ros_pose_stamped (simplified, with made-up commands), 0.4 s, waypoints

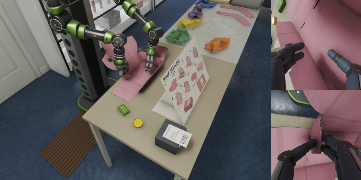R 373 -121 826, -5 31 -95, -23 92 32, 0, tips 0 -7 143, 12 10 148, -12 4 145. L 465 3 800, 16 -68 -72, -52 56 -65, 50, tips 0 34 146, 12 -33 147, -12 -33 147. Base. Camera 935 -807 1597, -40 56 -73, 84 54 -5
right_pose: {position: {x: 0.3726, y: -0.1212, z: 0.8260}, orientation: {x: 0.117, y: -0.980, z: -0.161, w: 0.007}}
right_gripper: {position: 0.0000}
right_thumb: {thumb_x: 0.0000, thumb_y: -0.0066, thumb_z: 0.1431}
right_index: {index_x: 0.0115, index_y: 0.0095, index_z: 0.1476}
right_middle: {middle_x: -0.0115, middle_y: 0.0045, middle_z: 0.1448}
left_pose: {position: {x: 0.4647, y: 0.0032, z: 0.8001}, orientation: {x: 0.281, y: -0.883, z: 0.375, w: 0.028}}
left_gripper: {position: 0.0497}
left_thumb: {thumb_x: 0.0000, thumb_y: 0.0341, thumb_z: 0.1455}
left_index: {index_x: 0.0115, index_y: -0.0327, index_z: 0.1465}
left_middle: {middle_x: -0.0115, middle_y: -0.0327, middle_z: 0.1465}
base: {forward: 0.0000, left: 0.0000, turn_left: 0.000}

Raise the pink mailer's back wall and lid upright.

right_pose: {position: {x: 0.3959, y: -0.1174, z: 0.8091}, orientation: {x: 0.141, y: -0.952, z: -0.191, w: 0.191}}
right_thumb: {thumb_x: 0.0000, thumb_y: 0.0198, thumb_z: 0.1265}
right_index: {index_x: 0.0115, index_y: -0.0224, index_z: 0.1298}
right_middle: {middle_x: -0.0115, middle_y: -0.0151, middle_z: 0.1331}
left_pose: {position: {x: 0.4625, y: 0.0044, z: 0.7916}, orientation: {x: 0.281, y: -0.883, z: 0.375, w: 0.030}}
left_gripper: {position: 0.0724}
left_thumb: {thumb_x: 0.0000, thumb_y: 0.0565, thumb_z: 0.1456}
left_index: {index_x: 0.0115, index_y: -0.0330, index_z: 0.1466}
left_middle: {middle_x: -0.0115, middle_y: -0.0330, middle_z: 0.1466}
base: {forward: 0.0000, left: 0.0001, turn_left: 0.000}
